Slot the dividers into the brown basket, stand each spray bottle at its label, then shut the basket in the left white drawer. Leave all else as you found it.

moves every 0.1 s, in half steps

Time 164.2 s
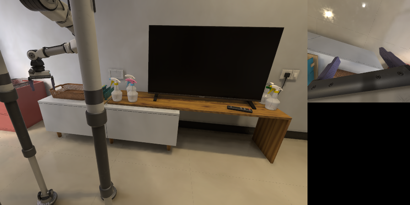C522 R307585503501600500407501463110e394502504

hold
B504501495
B513504484
B525509468
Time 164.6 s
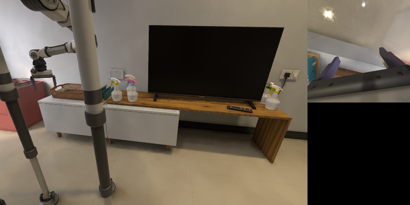C522 R308585507501600500406501465110e395502506

B537512453
B547514441
B553516434
B554516431
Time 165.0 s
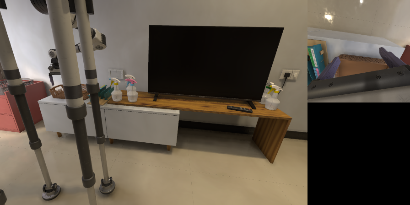C522 R320585536501600500402501480110e406502520

B553516433
B548514440
B540512450
B529509463
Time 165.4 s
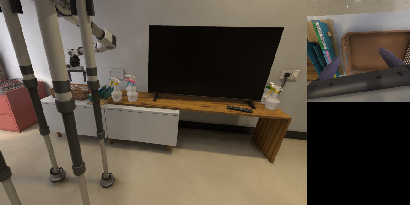C522 R340585567500600499400500500110e421502535

B516505479
hold
hold
hold
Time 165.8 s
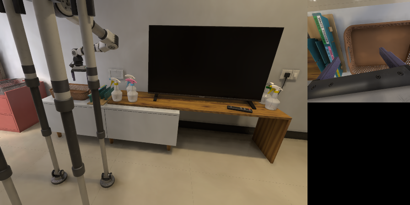C522 R343585570500600500400500502110e424503537

hold
hold
hold
R511502500500500500460
R526506499500502500460
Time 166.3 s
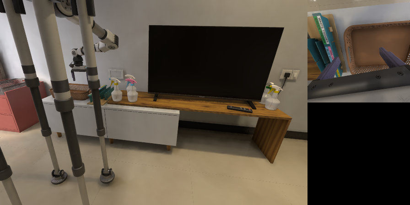C522 R344585570501600500400501502110e424503537

R549510499500504500460
R571516499500506500500
R590520499500508500500e560492459
R601522499500508500460e562488453
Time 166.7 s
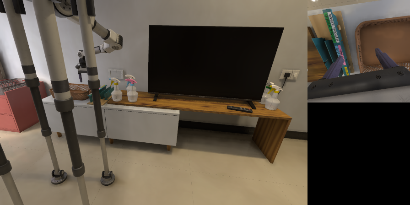C522 R358588570500600500400500506082e434502530

R605522499500508500460e562486448
R603522498500510500461e556488448
R594520499500508500500e547488454
R582518499500506500500
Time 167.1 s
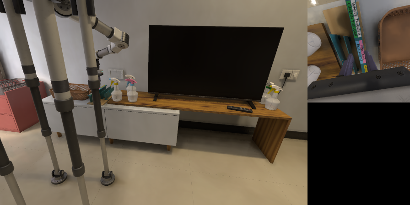C522 R379593570500600500401500512029e446500519

R560512499500506500500
R537508499
R517504500
hold
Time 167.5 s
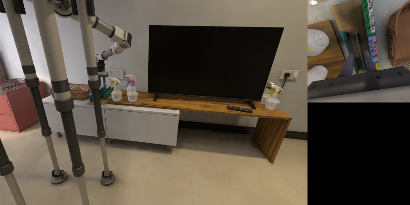C522 R388595570500600500401500515029e450499515

hold
hold
R500506513
R503514527
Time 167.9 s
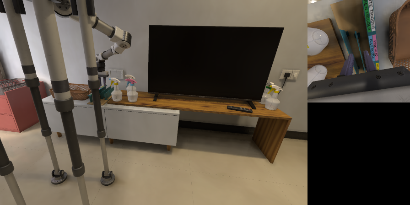C522 R388596572500600500401500515029e449499515

R506528547
R507540560
R508550559e460520534
R506556547e462520526
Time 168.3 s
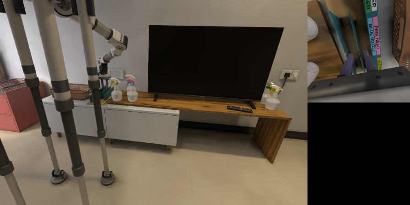C522 R390605583500600499401500515029e442503521

R505552527e468524516
R502544511503502499485e476522506
R501530503
R498516499500500500500
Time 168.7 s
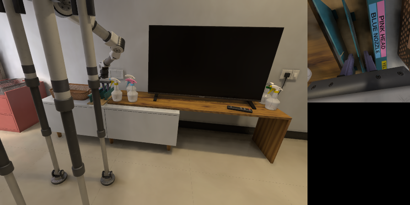C522 R390613585500600500401500516029e437507523

R500506500
R500502500
hold
R500500500500500500486
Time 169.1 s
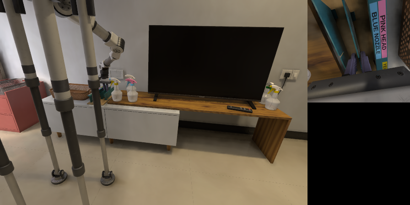C522 R390614585500600500401500515007e436508523

hold
hold
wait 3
R500492500
R500482500
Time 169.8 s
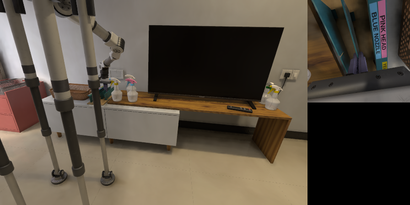C522 R390613585500600500401500515002e437508523

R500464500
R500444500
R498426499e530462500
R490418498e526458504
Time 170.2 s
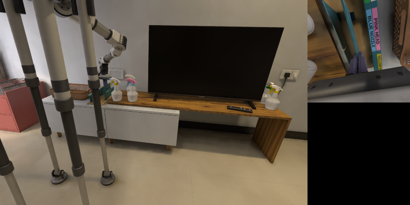C522 R390604585500600500401500515002e441502523

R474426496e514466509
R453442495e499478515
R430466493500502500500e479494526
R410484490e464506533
